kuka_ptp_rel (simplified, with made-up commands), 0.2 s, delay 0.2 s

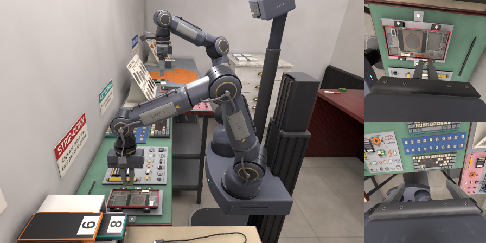R joints -12 11 16 62 -23 114 20, 395 -206 325, 0 0 -100, 0 -100 0, 110. L joints -20 28 -28 87 -8 67 88, 496 263 57, 0 0 -100, 100 -1 0, 12. Torso joints 372. Base. Camera 355 907 604, -5 -90 -44, -100 4 3

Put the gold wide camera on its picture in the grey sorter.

L: PTP_REL {A1 -5.58, A2 -3.44, A3 0.35, A4 6.67, A5 -1.89, A6 -1.53, A7 6.52}
L: GRIP(8.4)
